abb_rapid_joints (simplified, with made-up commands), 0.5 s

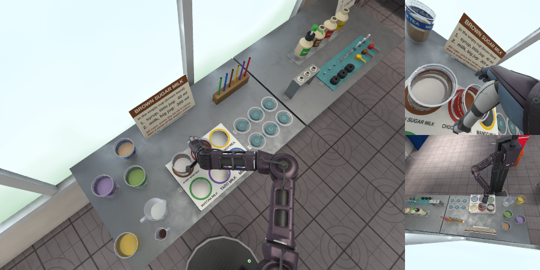R joints 86 73 -106 100 47 -56 76, 507 -400 190, 0 0 -100, 86 -51 0, 81, tips 12 -18 99, 18 98 99, 3 99 100, -11 99 97, -24 96 80. Torso joints 740. Base. Camera 308 -147 1186, 20 -32 -93, -82 -58 2
MoveAbsJ [86.4,72.8,-106.1,100.0,47.0,-56.3,76.1], v10, fine, tool0;
g_MoveTo 80.6;
Set_thumb [11.9,-18.0,99.0];
Set_index [17.8,97.5,99.3];
Set_middle [2.6,98.6,100.0];
Set_ring [-11.2,98.7,97.2];
Set_little [-23.8,96.1,79.6];
Set_torso [739.8];
Set_base [0.0,0.0,0.0];

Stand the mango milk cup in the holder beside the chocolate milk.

MoveAbsJ [87.6,62.7,-108.5,112.4,41.5,-62.9,84.8], v300, fine, tool0;
Set_thumb [12.1,-18.3,98.6];
Set_index [17.9,96.7,99.8];
Set_middle [2.7,98.4,100.2];
Set_ring [-10.8,98.4,97.3];
Set_little [-23.9,95.6,79.6];
Set_torso [738.8];
